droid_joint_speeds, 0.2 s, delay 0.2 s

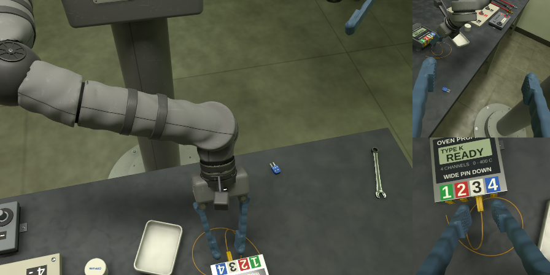R joints 90 -2 -111 81 -147 80 71, 619 113 883, 57 2 -82, 4 -100 0, 30. L joints -16 50 66 128 -91 122 -70, 282 362 1164, 37 -82 -44, -90 -43 5, 124. Camera 889 20 1654, -57 10 -82, 18 98 0

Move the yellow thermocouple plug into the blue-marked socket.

[0.00, -0.01, -0.01, -0.01, 0.01, 0.00, 0.00, 1.00, 0.00, 0.00, 0.00, 0.00, 0.00, 0.00, 0.00, 0.00]
